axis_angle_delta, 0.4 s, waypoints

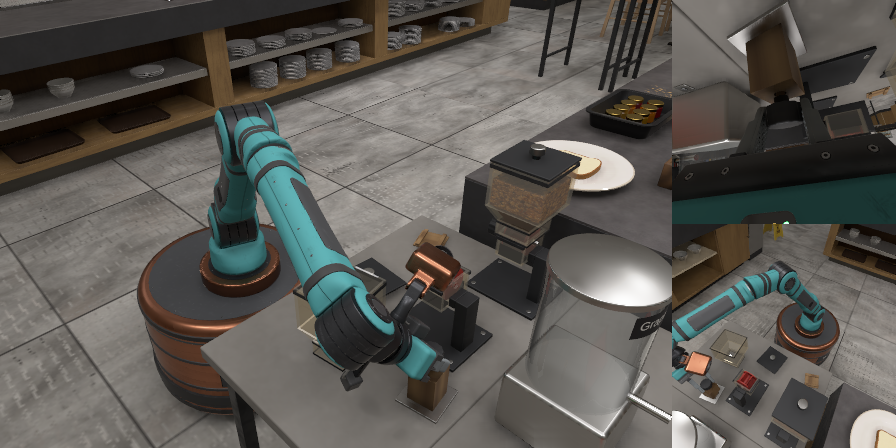R 858 -444 101, 28 65 -71, -92 39 0, 40. Camera 1035 -1035 752, -42 72 -54, 87 49 -3

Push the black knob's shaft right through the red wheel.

position: -0.7 0.7 8.8; rotation: -0.98 0.18 0.13 3.6; gripper: 3.0
